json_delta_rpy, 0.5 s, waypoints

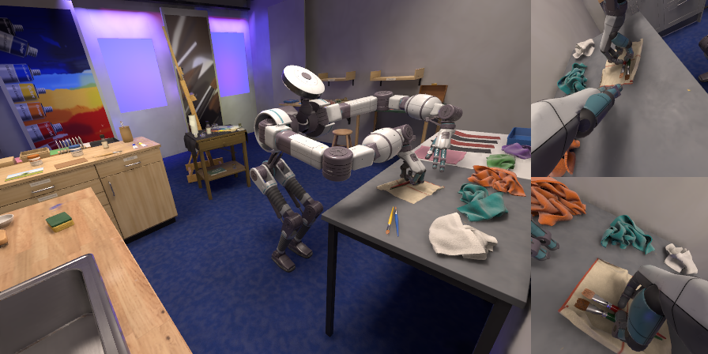R 701 173 818, -19 9 -98, 92 -32 -21, 0, tips 24 43 133, 27 70 136, 9 55 81. L 730 458 864, -8 23 -97, -34 91 24, 35, tips 73 -128 92, 38 -177 119, 6 -189 126. Base. Camera 1107 -1068 1407, -72 57 -41, 65 76 -8

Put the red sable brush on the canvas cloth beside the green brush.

{"right": {"position": {"x": -0.1, "y": 0.0, "z": -6.8}, "thumb": {"thumb_x": 0.8, "thumb_y": 3.8, "thumb_z": -1.3}, "index": {"index_x": 1.0, "index_y": -5.0, "index_z": -2.0}, "middle": {"middle_x": 0.0, "middle_y": 0.1, "middle_z": 0.0}}, "left": {"thumb": {"thumb_x": -0.3, "thumb_y": -0.1, "thumb_z": 0.0}, "index": {"index_x": -0.1, "index_y": 0.4, "index_z": 1.0}, "middle": {"middle_x": 0.0, "middle_y": 0.1, "middle_z": 0.2}}}
